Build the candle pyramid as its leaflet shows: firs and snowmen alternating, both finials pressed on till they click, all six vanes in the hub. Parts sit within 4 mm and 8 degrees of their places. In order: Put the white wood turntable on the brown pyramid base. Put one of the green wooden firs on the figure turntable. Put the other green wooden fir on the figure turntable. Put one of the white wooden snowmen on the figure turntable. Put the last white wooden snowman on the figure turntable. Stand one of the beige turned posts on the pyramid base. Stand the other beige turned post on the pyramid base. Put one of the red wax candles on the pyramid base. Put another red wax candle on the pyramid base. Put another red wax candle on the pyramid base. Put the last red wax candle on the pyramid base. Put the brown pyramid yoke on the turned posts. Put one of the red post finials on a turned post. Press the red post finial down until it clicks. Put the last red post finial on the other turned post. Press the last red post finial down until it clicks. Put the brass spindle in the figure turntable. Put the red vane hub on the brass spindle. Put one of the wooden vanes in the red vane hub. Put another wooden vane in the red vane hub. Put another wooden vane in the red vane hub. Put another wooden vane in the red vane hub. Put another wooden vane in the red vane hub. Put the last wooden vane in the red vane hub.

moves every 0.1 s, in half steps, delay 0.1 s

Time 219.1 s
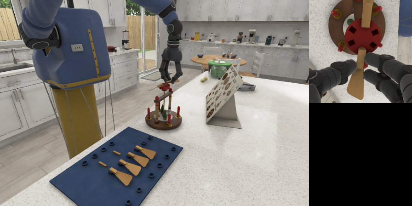C525 R521573482496599509428491569011t500483676i515515677m485516678e427444435

R507498493498538501500
R505498489500538500500
R505498489500538500500
R505498489500536500500
R503500491500536500500
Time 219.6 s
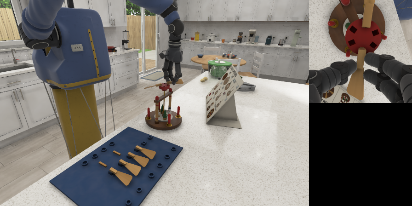C525 R523573478498600509459491591011t500483676i515515677m485516678e427450430

R502498489500538500500t500504499i500498500m500496498e495516482
R500498490500538500500
R500498490499534498500
R499500491499530498500
R498498494500522500500
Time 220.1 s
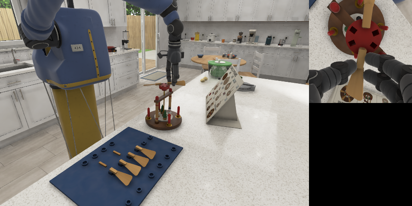C525 R524573475502600509490491599011t500483677i515516678m485515677e424454425

R501496497500514500500t500503499m500497499
R501496502500506500500t500501500i500499500m500499500
Rt500499500i500501500m500501500
Rt500498500i500502500m500502500
Rt500497500i500503500m500503500
